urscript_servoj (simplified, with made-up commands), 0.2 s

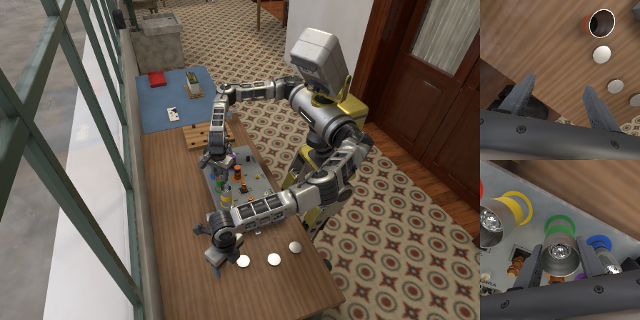R joints 88 19 -93 85 -91 86 30, 471 -44 134, 0 0 -100, 59 -80 0, 45. L joints 104 33 -121 42 -65 84 -59, 591 363 193, 0 0 -100, -90 -44 0, 68. Torso joints 437. Base. Camera 697 768 1020, -27 -68 -69, -92 38 -2
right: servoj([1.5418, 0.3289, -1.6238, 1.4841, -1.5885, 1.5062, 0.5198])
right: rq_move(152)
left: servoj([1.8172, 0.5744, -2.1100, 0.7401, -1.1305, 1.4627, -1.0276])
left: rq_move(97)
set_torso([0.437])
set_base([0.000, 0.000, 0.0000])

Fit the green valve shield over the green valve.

right: servoj([1.5256, 0.3252, -1.6334, 1.4744, -1.6007, 1.4909, 0.5150])
right: rq_move(175)
left: servoj([1.8110, 0.5665, -2.1087, 0.7237, -1.1283, 1.4657, -1.0347])
